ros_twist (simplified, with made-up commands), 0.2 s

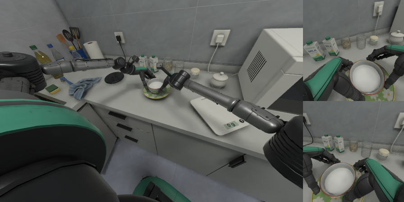R 582 305 857, 0 59 -81, 99 10 7, 91, tips 15 -7 124, 20 100 125, 4 98 125, -12 95 122, -27 94 107. L 566 393 860, 6 -49 -87, -99 -14 1, 95, tips 15 9 124, 20 -107 124, 4 -94 125, -13 -96 122, -28 -96 107. Camera 151 50 1242, 53 46 -72, 56 -82 -11

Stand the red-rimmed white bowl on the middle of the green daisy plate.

right_twist: {linear: {x: 0.004, y: -0.019, z: 0.127}, angular: {x: 0.00, y: 0.00, z: 0.00}}
right_gripper: {position: 0.096}
right_thumb: {thumb_x: 0.000, thumb_y: -0.012, thumb_z: -0.003}
right_index: {index_x: 0.002, index_y: 0.012, index_z: -0.003}
right_middle: {middle_x: 0.000, middle_y: 0.018, middle_z: 0.000}
right_ring: {ring_x: 0.000, ring_y: 0.020, ring_z: 0.000}
right_little: {little_x: -0.003, little_y: 0.035, little_z: -0.018}
left_twist: {linear: {x: -0.001, y: 0.018, z: 0.120}, angular: {x: 0.00, y: 0.00, z: 0.00}}
left_gripper: {position: 0.096}
left_thumb: {thumb_x: 0.000, thumb_y: 0.052, thumb_z: -0.024}
left_index: {index_x: 0.002, index_y: -0.048, index_z: -0.035}
left_middle: {middle_x: 0.000, middle_y: -0.086, middle_z: -0.022}
left_ring: {ring_x: 0.000, ring_y: -0.080, ring_z: -0.027}
left_little: {little_x: -0.001, little_y: -0.062, little_z: -0.040}
